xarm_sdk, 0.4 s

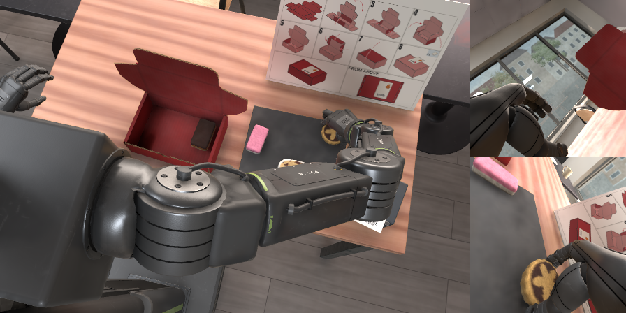R 447 -456 827, 10 -10 -99, 70 71 0, 64, tips 12 2 104, 20 80 107, 5 79 105, -8 33 55, -18 33 50. L 331 230 1014, 66 -25 -70, -62 34 -71, 48, tips 13 -9 104, 17 -69 106, 3 -70 105, -10 -70 102, -23 -72 92. Base. Camera 25 -288 1812, 29 7 -95, 22 -98 -1
right.set_servo_cartesian([446.5, -456.3, 827.2, 179.9, 7.9, 135.5])
right.set_gripper_position(680)
right.move_thumb(12.3, 2.1, 104.4)
right.move_index(19.7, 79.5, 107.1)
right.move_middle(5.0, 78.8, 104.9)
right.move_ring(-8.0, 33.5, 55.2)
right.move_little(-18.1, 32.8, 50.2)
left.set_servo_cartesian([330.9, 230.4, 1014.1, -134.8, 4.0, -114.8])
left.set_gripper_position(506)
left.move_thumb(12.9, -9.0, 104.2)
left.move_index(17.4, -69.4, 105.5)
left.move_middle(3.2, -69.6, 105.0)
left.move_ring(-10.3, -69.7, 102.1)
left.move_little(-23.4, -71.7, 91.9)
base.move(0.0, 0.0, 0.0)

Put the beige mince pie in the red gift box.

right.set_servo_cartesian([445.8, -456.7, 823.1, 180.0, 8.1, 135.5])
right.set_gripper_position(679)
right.move_thumb(12.3, 3.1, 104.4)
right.move_index(19.7, 87.5, 105.1)
right.move_middle(5.0, 71.0, 104.9)
right.move_ring(-8.0, 33.4, 55.2)
right.move_little(-18.0, 32.8, 50.3)
left.set_servo_cartesian([330.8, 230.5, 1014.0, -134.9, 4.0, -114.8])
left.set_gripper_position(503)
left.move_thumb(12.7, -9.8, 104.5)
left.move_middle(3.2, -68.9, 105.4)
left.move_ring(-10.3, -69.3, 102.1)
left.move_little(-23.4, -71.1, 91.9)
base.move(0.0, 0.1, 0.0)
